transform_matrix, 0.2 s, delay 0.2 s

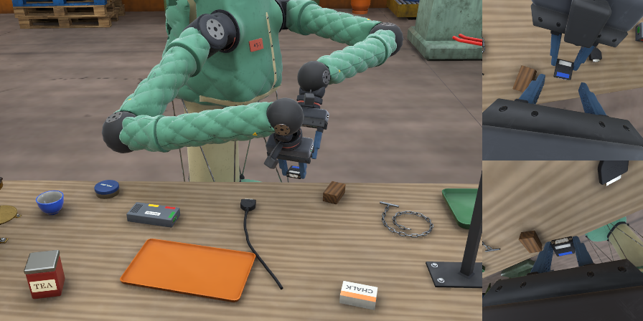R 665 -568 849, -11 39 -91, -96 -27 0, 39. L 650 -515 880, 15 -51 -85, -96 -27 0, 66. Camera 1306 -1579 1506, -56 69 -46, 79 62 -3
right matrix: 0.251 -0.962 -0.109 0.665 -0.879 -0.274 0.391 -0.568 -0.406 -0.002 -0.914 0.849; gripper: 0.039
left matrix: 0.231 -0.962 0.145 0.650 -0.817 -0.273 -0.509 -0.515 0.529 -0.001 -0.849 0.880; gripper: 0.066

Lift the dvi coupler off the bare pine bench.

right matrix: 0.251 -0.962 -0.110 0.665 -0.879 -0.274 0.391 -0.568 -0.406 -0.002 -0.914 0.849; gripper: 0.027
left matrix: 0.232 -0.962 0.145 0.651 -0.816 -0.273 -0.509 -0.520 0.529 0.000 -0.849 0.871
